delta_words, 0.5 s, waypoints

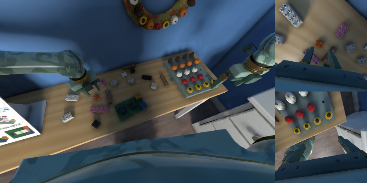R 408 391 245, 0 100 0, 99 0 13, 110. L -233 460 246, 1 100 1, 79 -1 62, 46. Base. Camera 530, 0 88 47, 100 0 0

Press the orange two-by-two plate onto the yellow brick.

R right 0 L left 5 down 11 tipaway 0 B500500500
